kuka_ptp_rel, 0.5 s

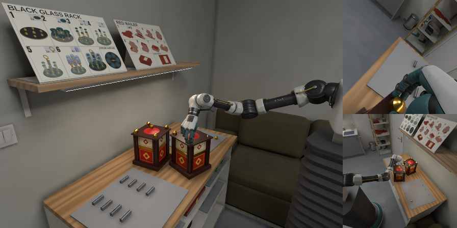R joints 32 57 68 73 -81 -41, 482 -582 239, 0 1 -100, 92 40 1, 23, tips 15 29 124, 24 65 126, 6 69 125, -10 40 66, -21 39 59. Torso joints 443. Base. Camera 1167 85 724, -60 -73 -33, -78 63 0

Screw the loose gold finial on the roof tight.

PTP_REL {A1 -13.20, A2 4.45, A3 14.09, A4 -6.74, A5 12.54, A6 30.25}
GRIP(3.3)
SET_thumb({thumb_x 0.9, thumb_y 7.4, thumb_z -2.5})
SET_index({index_x -0.3, index_y -6.9, index_z -2.0})
SET_middle({middle_x 0.0, middle_y -5.1, middle_z -1.6})
SET_ring({ring_x 0.0, ring_y 0.0, ring_z -3.1})
SET_little({little_x -0.3, little_y 0.0, little_z -2.1})
